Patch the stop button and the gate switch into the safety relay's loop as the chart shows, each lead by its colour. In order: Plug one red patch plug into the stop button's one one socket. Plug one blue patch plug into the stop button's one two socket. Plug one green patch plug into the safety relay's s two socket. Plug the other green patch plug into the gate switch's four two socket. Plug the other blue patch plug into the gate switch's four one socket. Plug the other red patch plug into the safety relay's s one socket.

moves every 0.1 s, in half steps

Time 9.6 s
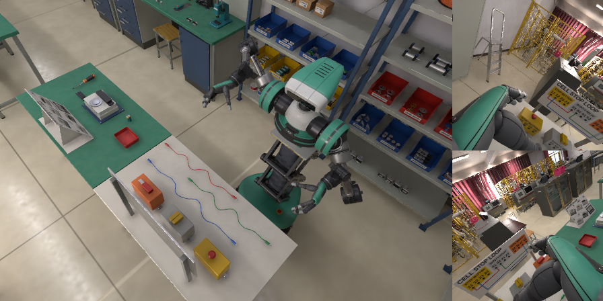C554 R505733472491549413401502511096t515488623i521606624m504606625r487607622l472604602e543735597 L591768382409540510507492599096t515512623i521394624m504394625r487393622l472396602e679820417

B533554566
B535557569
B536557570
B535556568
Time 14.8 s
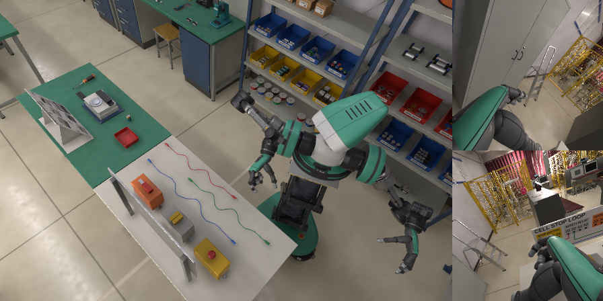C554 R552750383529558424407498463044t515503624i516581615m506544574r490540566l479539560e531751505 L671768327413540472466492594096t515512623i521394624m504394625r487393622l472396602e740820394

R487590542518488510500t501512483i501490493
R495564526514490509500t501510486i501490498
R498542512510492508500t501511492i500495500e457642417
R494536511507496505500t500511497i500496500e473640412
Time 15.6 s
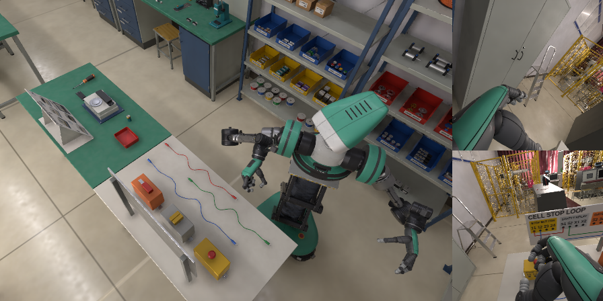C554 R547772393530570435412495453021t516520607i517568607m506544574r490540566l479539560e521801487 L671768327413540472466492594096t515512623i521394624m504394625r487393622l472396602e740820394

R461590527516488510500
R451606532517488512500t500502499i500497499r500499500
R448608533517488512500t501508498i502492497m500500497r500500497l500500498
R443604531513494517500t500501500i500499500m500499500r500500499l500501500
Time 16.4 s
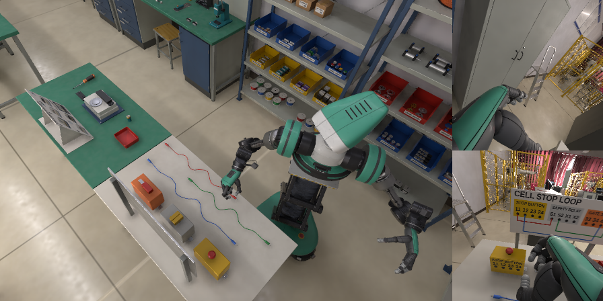C554 R524812404515584448418481445015t517526607i517567608m506544574r490540566l479539560e552839503 L671768327413540472466492594096t515512623i521394624m504394625r487393622l472396602e740820394

R463598553502500524500
R485598567507494517500
R500596574509490510500
R515594573515488505500
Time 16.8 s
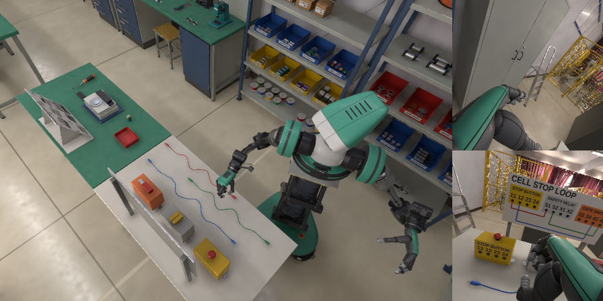C554 R517835417503587451425470442015t517526607i517568608m506544575r490540566l479539560e575841518 L671768327413540472466492594096t515512623i521394624m504394625r487393622l472396602e740820394

R528596567520488505500
R538596562524486504500
R543596559527484501500
R542598555531484496500
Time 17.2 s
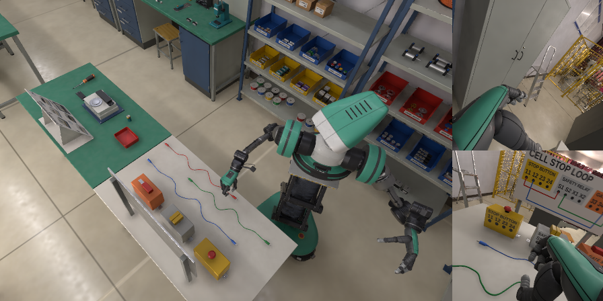C554 R524856432504594467432478430015t517526607i517568608m506544575r490540566l479539560e590834530 L671768327413540472466492594096t515512623i521394624m504394625r487393622l472396602e740820394

R540602550534484493500
R534602542532484492500
R529598533528486493500
R519580519518492496500
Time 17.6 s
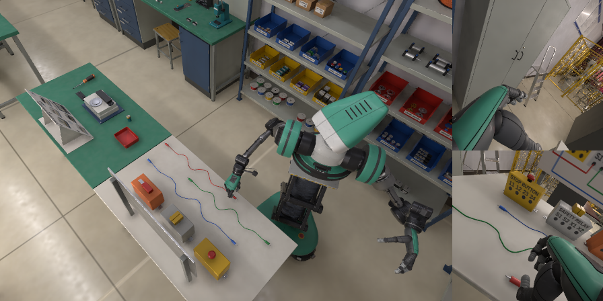C554 R532878442511599490440498420015t517526607i517568608m506544575r490540566l479539560e591829534 L671768327413540472466492594096t515512623i521394624m504394625r487393622l472396602e740820394

R508558507
R502532501
hold
hold
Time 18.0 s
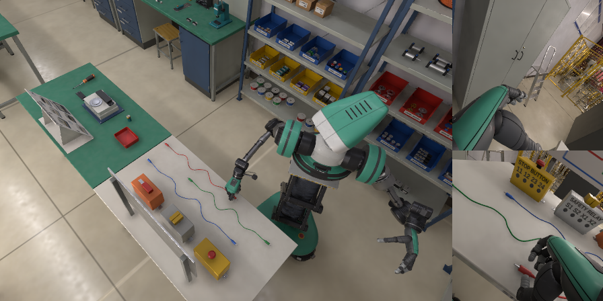C554 R533886443512599493441502420015t517526607i517568608m506544575r490540566l479539560e591830533 L671768327413540472466492594096t515512623i521394624m504394625r487393622l472396602e740820394

hold
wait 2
R498502499501502498500
R494506500
R494508500500504500500
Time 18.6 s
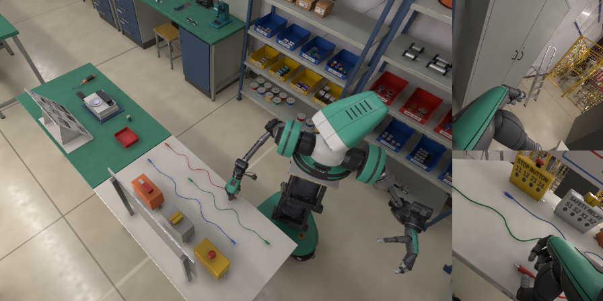C554 R532887443512599493440502420015t517526607i517568608m506544575r490540566l479539560e591830533 L671768327413540472466492594096t515512623i521394624m504394625r487393622l472396602e740820394

R494508500500504500500
R493508502500504500500
R495510502500504500500
R497510501500504500500
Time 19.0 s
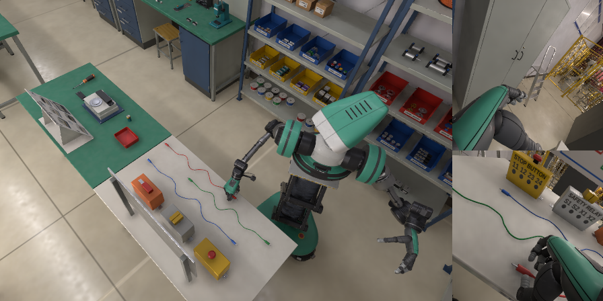C554 R531888444512599493438502422015t517526607i517568608m506544575r490540566l479539560e591832532 L671768327413540472466492594096t515512623i521394624m504394625r487393622l472396602e740820394

R498510499
R500510500
R500510500
R500510500
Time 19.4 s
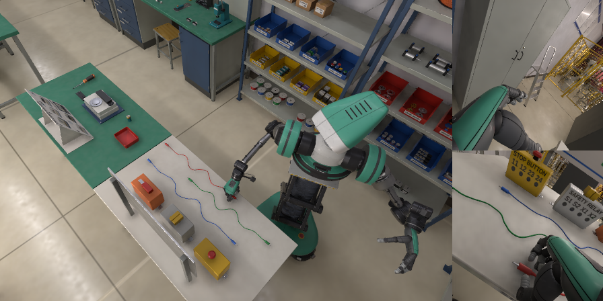C554 R530891444512599493437502423015t517526607i517568608m506544575r490540566l479539560e592832531 L671768327413540472466492594096t515512623i521394624m504394625r487393622l472396602e740820394

R500512500
R500512500
R500510500
R500510500
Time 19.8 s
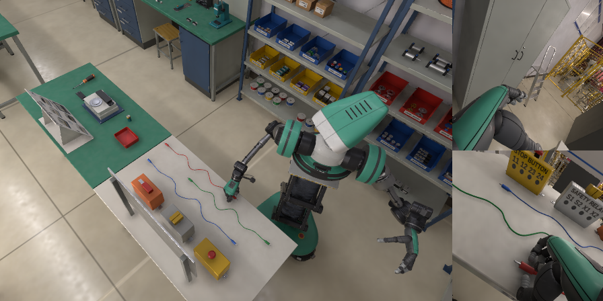C554 R530893444512599493437502423015t517526607i517568607m506544575r490540566l479539560e592833531 L671768327413540472466492594096t515512623i521394624m504394625r487393622l472396602e740820394

R500500500
hold
R500500500
hold
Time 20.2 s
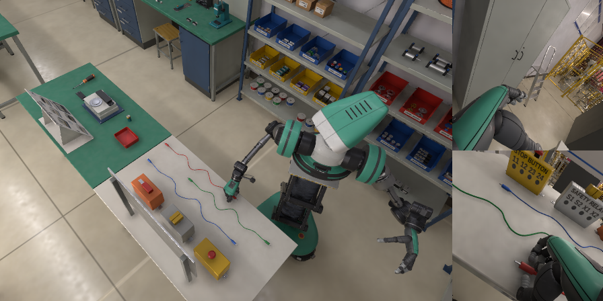C554 R530893444512599493437502423015t517526607i517568607m506544575r490540566l479539560e592833531 L671768327413540472466492594096t515512623i521394624m504394625r487393622l472396602e740820394

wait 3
R500502500
hold
Ri499500501
hold
hold
Rt501505500i501495501
Ri501495500
hold
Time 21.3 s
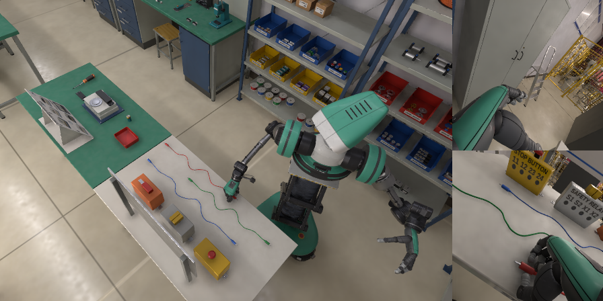C554 R530893443512599492437502423012t517528607i517566608m506544575r490540566l479539560e592833531 L671768327413540472466492594096t515512623i521394624m504394625r487393622l472396602e740820394

Ri500495500
Rt500501500i500495500
Rt500502500
Rt500503500i501495501
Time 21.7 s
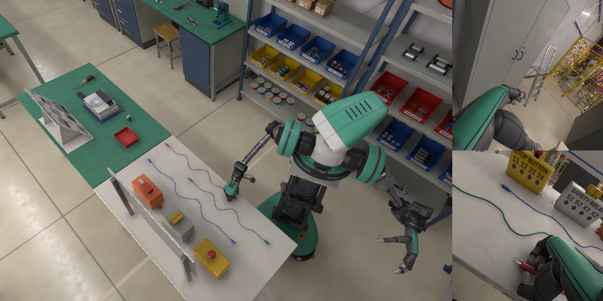C554 R530893444512599493437502423006t518531607i518560607m506544575r490540566l479539560e592833531 L671768327413540472466492594096t515512623i521394624m504394625r487393622l472396602e740820394

Rt500504500i501496501
Rt500502500i501495500
Rt501505497i501495497m500500498r500500499l500500499
Rt501512493i502489492m500500497r500500497l501500497
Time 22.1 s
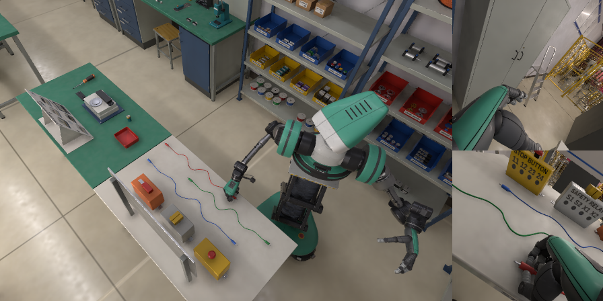C554 R530893444512599493437502423002t518533607i519557608m506544574r490540566l479539559e592833531 L671768327413540472466492594096t515512623i521394624m504394625r487393622l472396602e740820394

Rt502518489i503484488
Ri503485490m500500497r500500497
Rt502518490i502484490m500500497r500500497l501500497
Rm500500497
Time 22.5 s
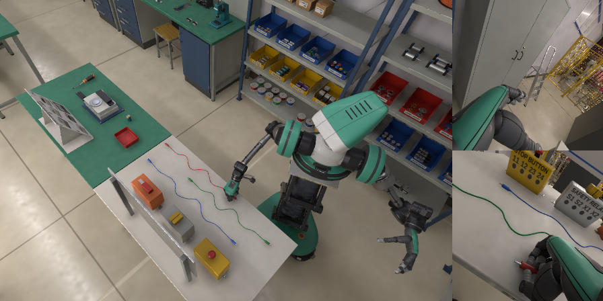C554 R530893444512599493437502423000t518535605i519556607m506544570r490540562l479539556e592833531 L671768327413540472466492594096t515512623i521394624m504394625r487393622l472396602e740820394

Rm500500497r500500497
Ri503483490m500500497r500500497l500500498
hold
Rm500500497r500501498l500501498
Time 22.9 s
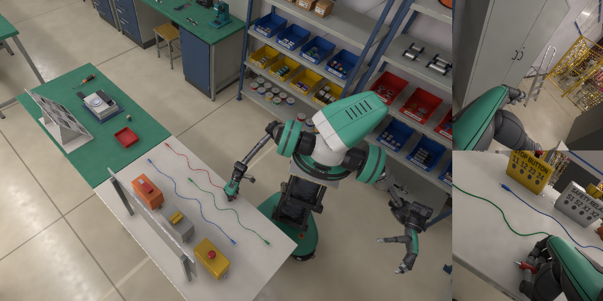C554 R530893444512599493437502423000t517535605i519556607m506544567r491539559l479539553e592833531 L671768327413540472466492594096t515512623i521394624m504394625r487393622l472396602e740820394

R501488498
R501464498498502499500m500500497r499501499
R509446480490508505500e514492507
R528442450478518515500t503517490i503483488m500501498r499501499l500501499e537494502
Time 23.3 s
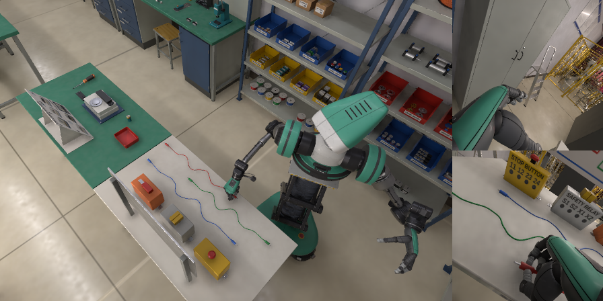C554 R531887442511599489435499424000t517535605i519556608m506544564r490540558l479540552e593832532 L671768327413540472466492594096t515512623i521394624m504394625r487393622l472396602e740820394

R542448422466528518500t503515492i503484490e556504490
R549456407456532510500t503513493i503486491r500501499e565516472
R551462397454532499500t503515492i503484490r500501499l500501499e560530455
R551468395458530487500t503517490i504483488e544538446
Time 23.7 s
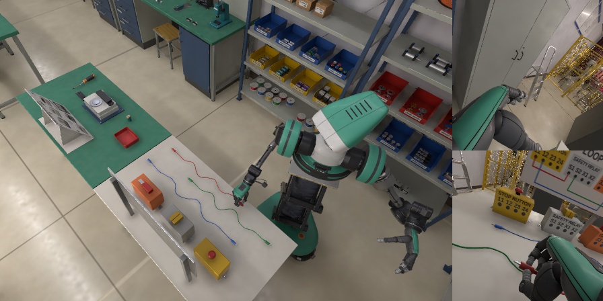C554 R540878425499594465423477441000t518535606i519556608m506545563r490541557l479541552e606835527 L671768327413540472466492594096t515512623i521394624m504394625r487393622l472396602e740820394

R551472391467526478500r500501499e518548436
R549478390479524469500r500502499e486554430
R550482388494520464500e453562416
R550486388508516460500e426564396
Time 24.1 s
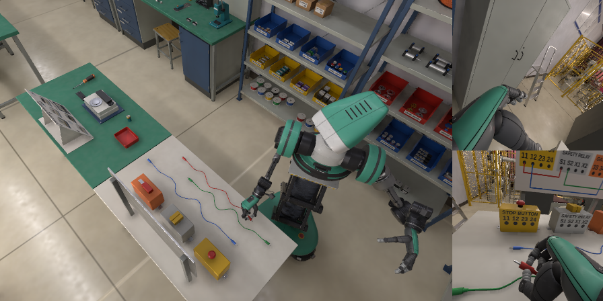C554 R552873399509584446408486463000t518535606i519556608m506545563r490543556l478542551e604846511 L671768327413540472466492594096t515512623i521394624m504394625r487393622l472396602e740820394

R550494386521514463500e404560369
R551500384533512467500e394544342
R549504384540512470500e396520320
R550506382547510474500e407490306
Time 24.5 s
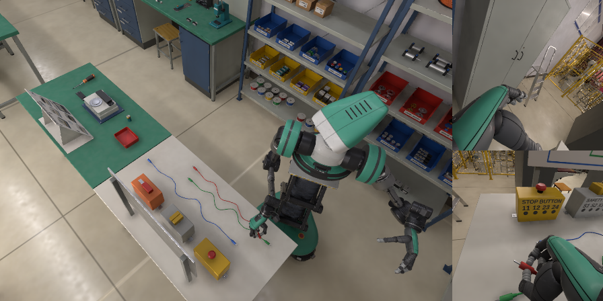C554 R564873375525589462405516474000t518535606i519556608m506545563r490543556l478542551e585856479 L671768327413540472466492594096t515512623i521394624m504394625r487393622l472396602e740820394

R547508383548510479500e426460307
R542506381543514481500e447434318
R528504383530524481500e467420340
R510500387514538479500e482416369
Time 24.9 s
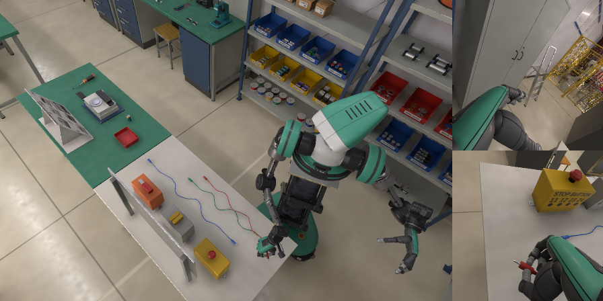C554 R573876350536592486407535495000t519535606i519556608m506545563r490543556l478542551e573844441 L671768327413540472466492594096t515512623i521394624m504394625r487393622l472396602e740820394

R479500427502548482500e476438424
R444500491496554482500e452474492
R415506544493556483500e432504544
R404506570493556485500e440520568
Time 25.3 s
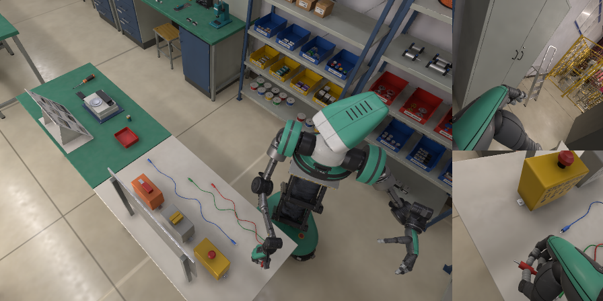C554 R563876345539588471416546529000t519535606i519556608m506545563r490543556l478542551e564836435 L671768326413540472466492594096t515512623i521394624m504394625r487393622l472396602e740820394

R403508578493554485500e458526572
R403508576493554485500e471524570
R406514552496546488500
R409524511499532491500t501515492i504484488
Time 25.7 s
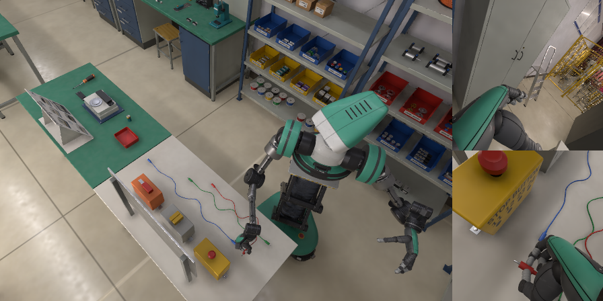C554 R542878359532582453438556555000t519535606i519556608m506545563r490543556l478542551e557840449 L671768327413540472466492594096t515512623i521394624m504394625r487393622l472396602e740820394

R423526477499518496500t501513494i504486490
R445516464t500510495i502488492
R468506470t500512494i503486491
Rt501514493i503485489
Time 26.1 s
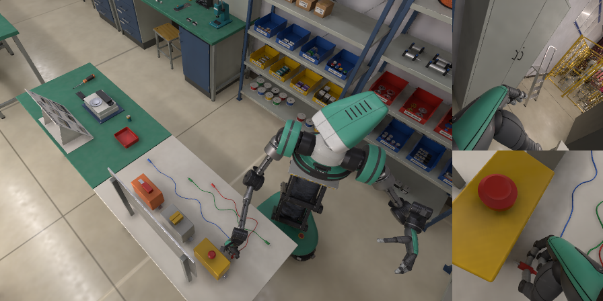C554 R530882354530581450444558560001t519535606i521556608m506545563r490543556l478542551e555836442 L671768327413540472466492594096t515512623i521394624m504394625r487393622l472396602e740820394

hold
Rt501509496i501489493m500501499
Rt501507497i501491494
hold
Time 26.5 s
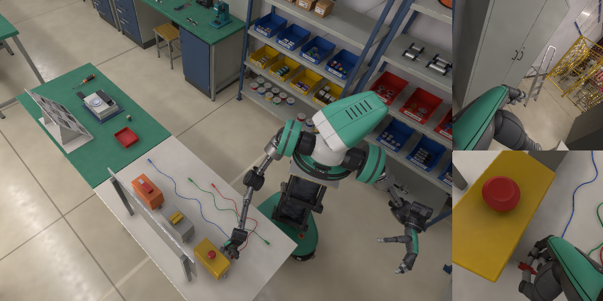C554 R529882353530581450444557560001t518535606i520556608m506545562r490543556l478542551e555836442 L671768327413540472466492594096t515512623i521394624m504394625r487393622l472396602e740820394

R498500499m500500501
R494500500497500501500
R490500503
R490502503499498502500
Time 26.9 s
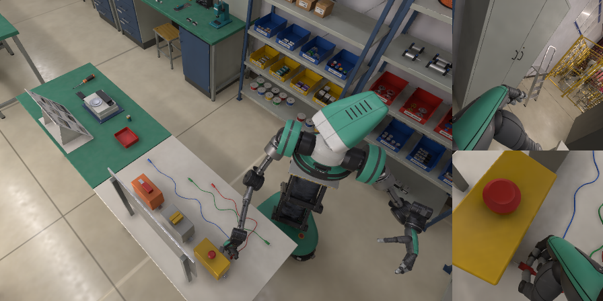C554 R528882353529581449443558559001t518534606i519556608m506546563r490543556l478542551e555836442 L671768327413540472466492594096t515512623i521394624m504394625r487393622l472396602e740820394

R490502503499498502500
R491500501497498503500
R492500499
R492500497
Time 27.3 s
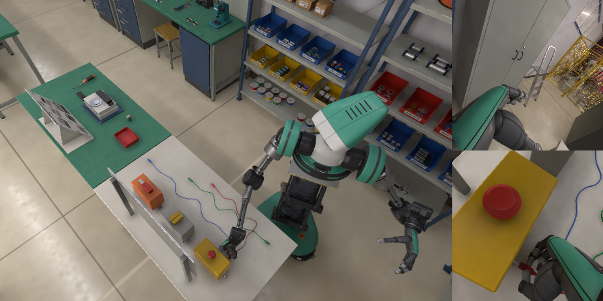C554 R526882353529581449442557557002t518534606i519556608m506546563r490543556l478542551e554836443 L671768327413540472466492594096t515512623i521394624m504394625r487393622l472396602e740820394

R494498494
R494500494
R494500492
R492498493
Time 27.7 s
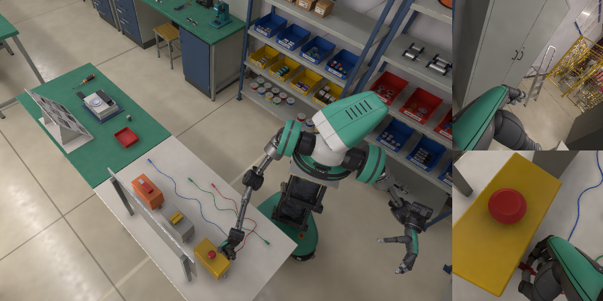C554 R525882352529581449442557557002t518534606i519556608m506546563r490543556l478542551e554835441 L671768327413540472466492594096t515512623i521394624m504394625r487393622l472396602e740820394

hold
R497500497
Rt500509496i502490493
Rt501511495i503488492
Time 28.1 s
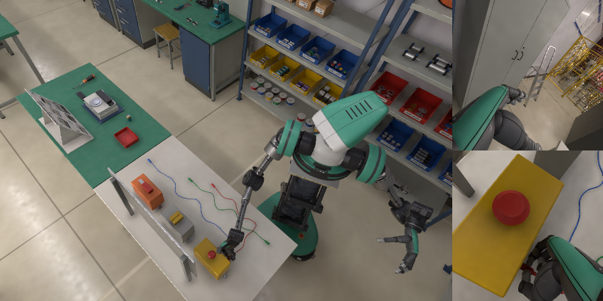C554 R524882351529581449442557557002t518534606i519556608m506546563r490543556l478542551e554834441 L671768327413540472466492594096t515512623i521394624m504394625r487393622l472396602e740820394

Rt501514493i503486490
R496498499t502516491i504484488
R491498495t502518490i504483487
R488498492
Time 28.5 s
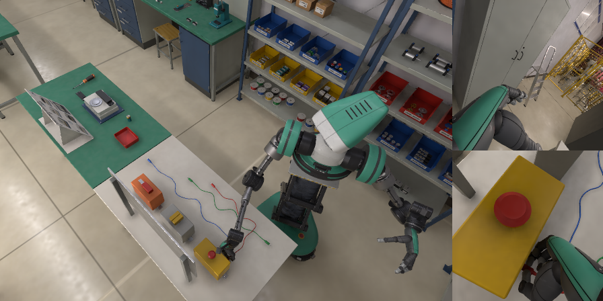C554 R523882351529581449442557557001t518534606i519556608m506546563r490543556l478542551e554834440 L671768327413540472466492594096t515512623i521394624m504394625r487393622l472396602e740820394

R489500490
R487498489
R485498488
R487498489
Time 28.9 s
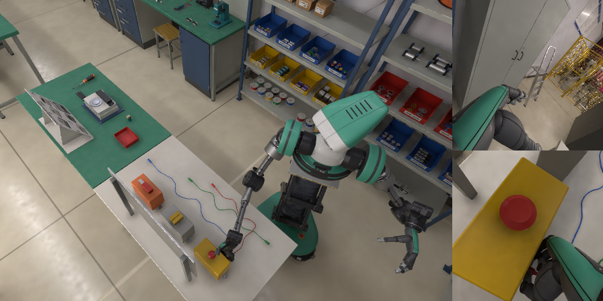C554 R522882349529581449442557557001t516535606i519556608m506546563r490543556l478542551e554832438 L671768327413540472466492594096t515512623i521394624m504394625r487393622l472396602e740820394

R489498490
hold
hold
hold
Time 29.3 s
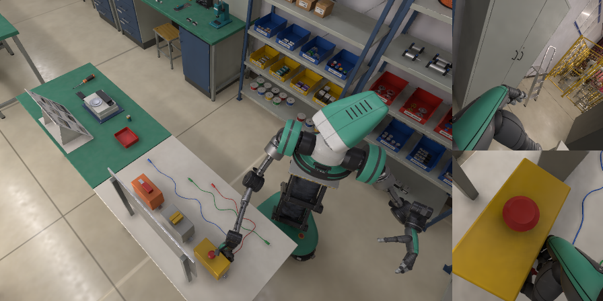C554 R522883349529581449442557557001t516535606i519556608m506546563r490543556l478542551e554832438 L671768327413540472466492594096t515512623i521394624m504394625r487393622l472396602e740820394

R496496499
R499496502
R502498505
R504498506
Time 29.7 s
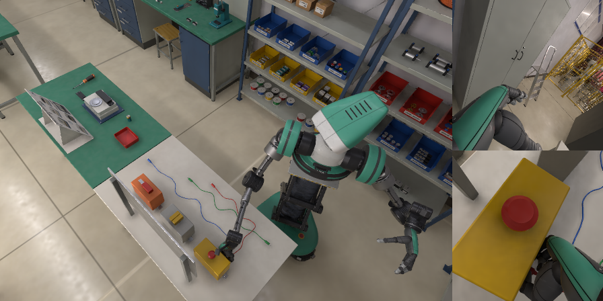C554 R522882349529581448442558557001t517535606i519556608m506546563r490543556l478542551e554832439 L671768326413540472466492594096t515512623i521394624m504394625r487393622l472396602e740820394

R504498506t504515493i504484487
Rt503516492i504483487
Rt503517491i504482486
hold
Rt502513494i503486490
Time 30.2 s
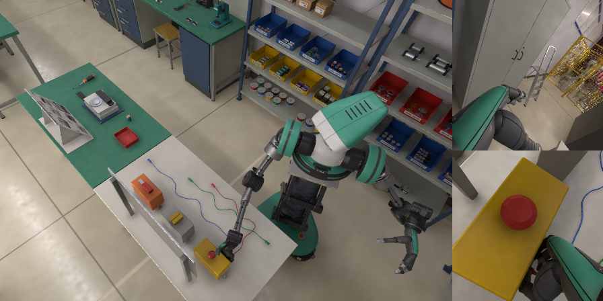C554 R522882349529581448442558557001t518535606i519556608m506546563r490543556l478542551e554833439 L671768326413540472466492594096t515512623i521394624m504394625r487393622l472396602e740820394

Rt501504498i501495497
R501498503t500499500i499500500
Ri499501500
R501496503t500498500i500502500
